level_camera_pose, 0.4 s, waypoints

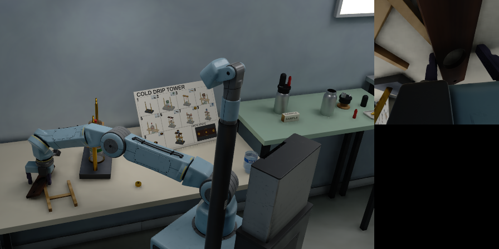R -496 1142 1508, 5 100 -1, -100 5 5, 68. Base. Camera 1159, 3 49 87, 100 -6 0
R376786627505600499400505505068 B500500500

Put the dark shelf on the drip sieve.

R376785627504600499400504505028
